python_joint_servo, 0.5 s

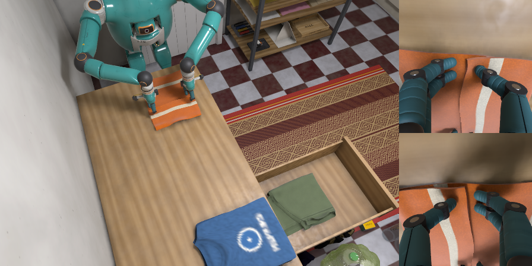R joints 99 48 -73 85 -94 86 59, 558 -121 823, -1 0 -100, -100 2 1, 27, tips 0 -23 145, 12 21 147, -12 21 147. L joints 120 44 -106 82 -72 66 57, 557 89 823, -1 0 -100, 100 -1 -1, 28, tips 0 23 145, 12 -22 146, -12 -22 147. Torso joints 409. Base. Camera 1502 -203 2103, -48 17 -86, 38 93 -2
right.servo_j([1.733, 0.844, -1.278, 1.480, -1.633, 1.493, 1.036])
right.gripper.move(0.027)
right.move_thumb(0.000, -0.023, 0.145)
right.move_index(0.012, 0.021, 0.147)
right.move_middle(-0.012, 0.021, 0.147)
left.servo_j([2.102, 0.767, -1.849, 1.433, -1.254, 1.148, 0.992])
left.gripper.move(0.028)
left.move_thumb(0.000, 0.023, 0.145)
left.move_index(0.012, -0.022, 0.146)
left.move_middle(-0.012, -0.022, 0.147)
torso.move(0.409)
base.move(0.000, 0.000, 0.000)

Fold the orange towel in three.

right.servo_j([1.742, 0.819, -1.276, 1.415, -1.608, 1.514, 0.994])
right.gripper.move(0.011)
right.move_thumb(0.000, -0.016, 0.145)
right.move_index(0.012, 0.012, 0.147)
right.move_middle(-0.012, 0.012, 0.147)
left.servo_j([2.087, 0.745, -1.835, 1.367, -1.220, 1.181, 0.941])
left.gripper.move(0.012)
left.move_thumb(0.000, 0.014, 0.145)
left.move_index(0.012, -0.014, 0.146)
left.move_middle(-0.012, -0.012, 0.147)
